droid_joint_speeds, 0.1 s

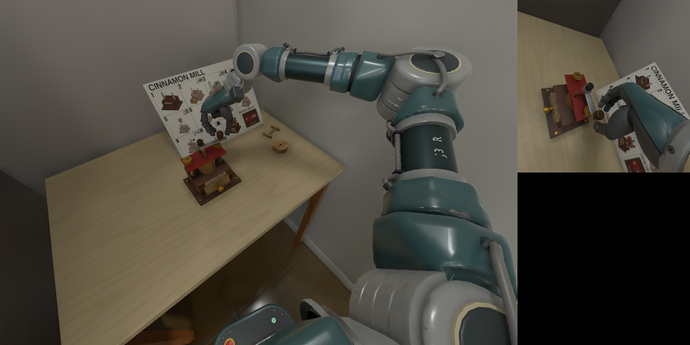R joints 106 46 -105 89 114 -51 -23, 603 -110 187, 0 0 -100, 52 85 0, 29, tips 16 25 125, 24 69 126, 6 68 126, -10 42 58, -22 41 52. Torso joints 677. Base. Camera 125 -34 554, 59 -25 -77, -40 -92 0

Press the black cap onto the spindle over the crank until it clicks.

[0.19, 0.11, 0.07, 0.22, -0.03, -0.15, 0.20, 0.53, 0.000, 0.000, 0.000, 0.000, 0.000, 0.000, 0.000, 0.000, 0.000, 0.000, -0.008, 0.018, -0.001, -0.004, 0.017, 0.000, 0.000, 0.000, 0.00]
